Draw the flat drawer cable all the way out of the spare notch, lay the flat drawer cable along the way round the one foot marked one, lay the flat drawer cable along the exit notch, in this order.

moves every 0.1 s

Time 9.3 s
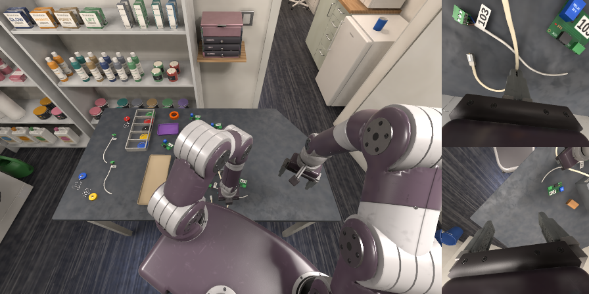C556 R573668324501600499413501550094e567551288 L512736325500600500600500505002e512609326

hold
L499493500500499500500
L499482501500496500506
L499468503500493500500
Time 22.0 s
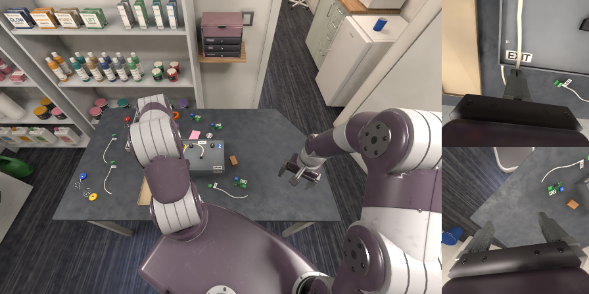C557 R573668324501600499413501550094e568552287 L455723354500600500600500498003e458596344

hold
hold
hold
L500499498500500500516
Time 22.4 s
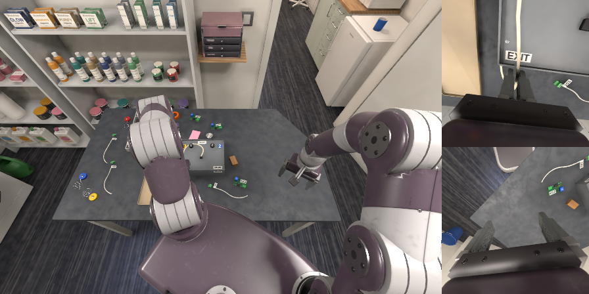C557 R573668324501600499413501550094e568552287 L455723354500600501600500497025e458596343

hold
L500497499500500500505
L500487499
Re500500499 L501475498500500500509e499476503
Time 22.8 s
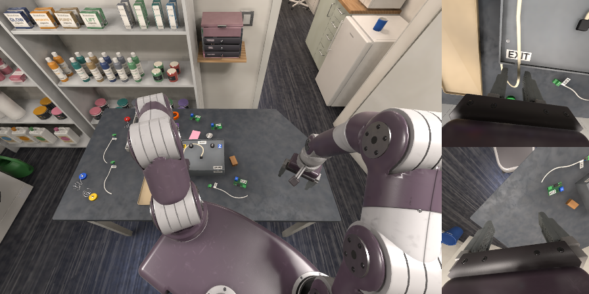C557 R574668324501600499413501550094e568552287 L455721354500600501600500497033e458594343

Re500501498 L501462498e499463504
Re500501498 L501454498500500500509e499455504
Re500501498 L500450499e499451503
L500451499499500500505
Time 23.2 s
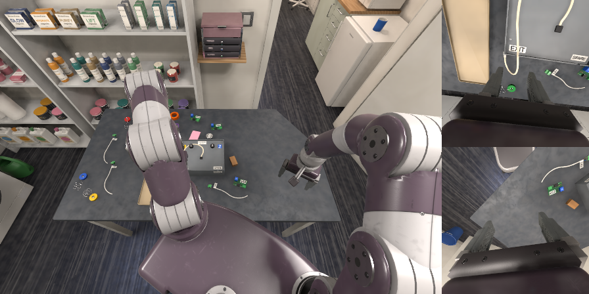C557 R573669324501600499414501550094e568554287 L455701354500600501600500498056e458577344

L501459498
L501469497
L501482497
Le496492512
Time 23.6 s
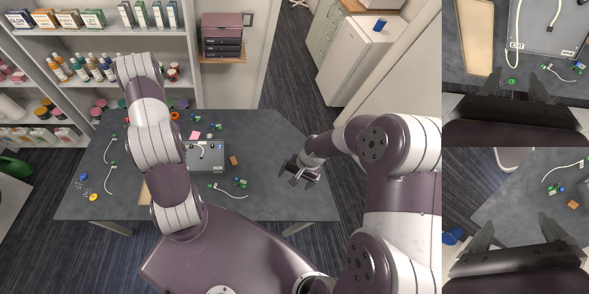C556 R573669324501600499414501550094e568554287 L455691354500600501600500497056e459564340

Le494497515
Le494498515
hold
hold
